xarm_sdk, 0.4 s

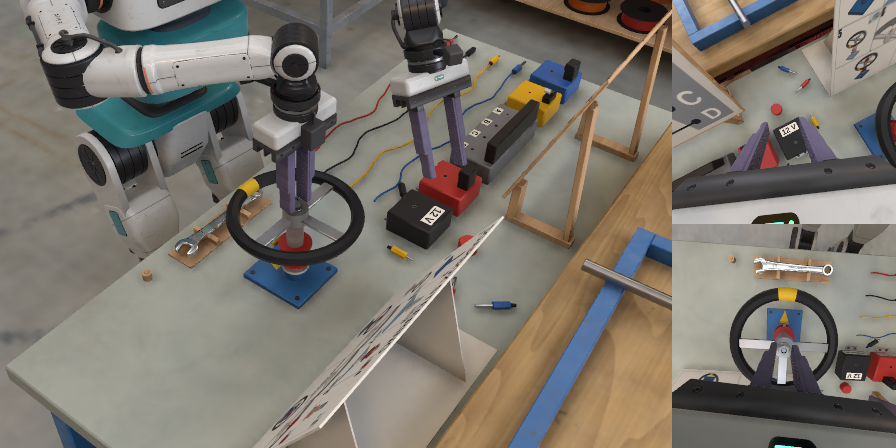R 553 -168 180, 0 0 -100, -5 100 0, 26. L 648 88 160, 41 -9 -91, -21 -98 0, 56. Base. Camera 1226 -820 997, -49 54 -68, 72 69 3
right.set_servo_cartesian([553.1, -167.7, 180.1, 179.7, -0.2, -177.2])
right.set_gripper_position(172)
left.set_servo_cartesian([648.4, 88.3, 159.7, 179.9, -24.7, -11.9])
left.set_gripper_position(371)
base.move(0.0, 0.0, 0.0)

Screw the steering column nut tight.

right.set_servo_cartesian([553.2, -167.8, 180.1, 179.7, -0.2, -177.1])
right.set_gripper_position(0)
left.set_servo_cartesian([648.4, 88.3, 159.8, 179.9, -24.7, -11.9])
